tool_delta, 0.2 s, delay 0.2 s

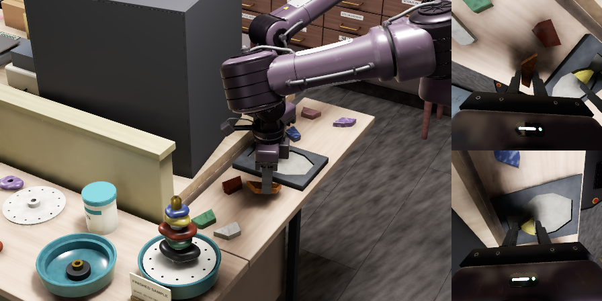R 93 959 1485, 0 100 0, 76 0 -65, 36. L 80 967 1342, 0 100 0, 11 0 99, 24. Base. Camera 1007, -1 55 84, 100 1 0

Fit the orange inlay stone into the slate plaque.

R583486492500500556503 L476532482501500465498 B500500500
